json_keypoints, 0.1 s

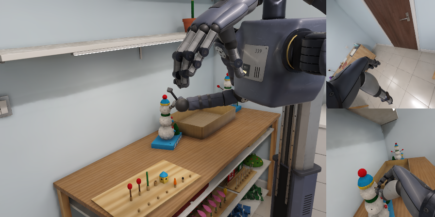R 176 -667 1014, 30 -78 -55, -83 -50 26, 1, tips 15 34 124, 16 57 126, 7 44 72, -10 41 64, -21 39 58. L 471 351 1398, 0 0 -100, -100 0 0, 96, tips 15 12 123, 21 -106 124, 4 -106 125, -13 -107 122, -28 -104 102. Camera 694 764 1489, -29 -91 -30, -95 32 -5
{"right": {"points": [139.7, -573.2, 1079.9, 184.6, -661.7, 1011.6, 167.2, -672.2, 1017.0], "thumb": [15.0, 34.4, 124.3], "index": [15.8, 56.9, 126.2], "middle": [6.7, 43.9, 71.9], "ring": [-10.3, 40.7, 64.0], "little": [-21.3, 39.3, 57.8]}, "left": {"points": [470.8, 351.0, 1518.4, 412.7, 350.9, 1398.4, 528.7, 350.9, 1398.4], "thumb": [15.1, 12.0, 123.1], "index": [21.1, -105.7, 124.2], "middle": [4.0, -106.2, 125.3], "ring": [-12.5, -106.9, 121.5], "little": [-28.1, -104.4, 102.2]}}

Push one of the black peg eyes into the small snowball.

{"right": {"points": [141.5, -576.7, 1077.8, 186.1, -665.4, 1009.6, 169.6, -675.5, 1014.8], "thumb": [15.0, 36.0, 123.7], "index": [15.9, 54.6, 125.6], "middle": [6.6, 43.9, 71.6], "ring": [-9.6, 41.0, 63.4], "little": [-21.1, 39.3, 58.0]}, "left": {"points": [470.7, 351.2, 1518.4, 412.7, 351.1, 1398.4, 528.7, 351.1, 1398.4]}}
